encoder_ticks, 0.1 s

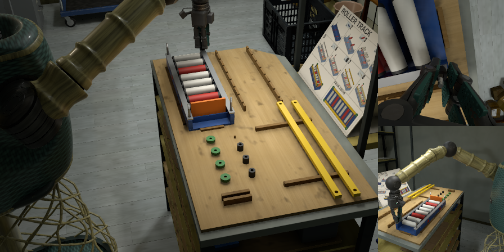R joints 119 -10 47 68 -40 -65 -81, 810 235 92, 0 -1 -100, 71 70 0, 15. Torso joints 627. Base. Camera 11 -1339 989, 33 73 -60, 89 -45 -5
3405,1940,2582,2819,1588,1306,1131,15,627,0,0,2048

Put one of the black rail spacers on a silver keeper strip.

3397,1943,2589,2820,1575,1306,1137,0,628,0,0,2048
